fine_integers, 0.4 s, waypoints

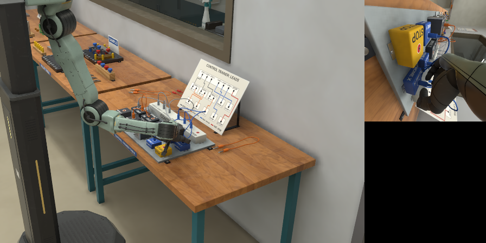R 550 -252 59, 83 2 -56, -3 100 0, 14, tips 22 33 129, 23 79 130, 7 52 89, -13 48 80. Base. Camera -482 -1840 1078, 48 76 -44, 84 -54 1
54951,-25170,5903,-319,21605,158,1383,2230,3282,12881,2310,7937,13039,736,5212,8949,-1334,4826,8014,0,0,0

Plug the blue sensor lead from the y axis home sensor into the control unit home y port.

50757,-25293,12483,-325,21600,155,1393,2234,3367,12877,2326,7983,13043,836,5212,8949,-1336,4826,8026,5,0,3
